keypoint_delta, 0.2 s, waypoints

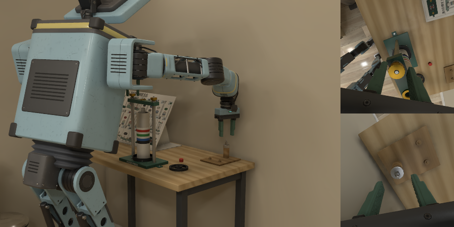R 264 446 2112, 0 100 0, -88 0 -47, 51. L -173 258 2114, 0 100 0, 98 0 17, 37. Base. Camera 570, 0 16 99, 100 0 0

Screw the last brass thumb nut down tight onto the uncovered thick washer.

R500500500 L500500500490500524510500478 B500500500
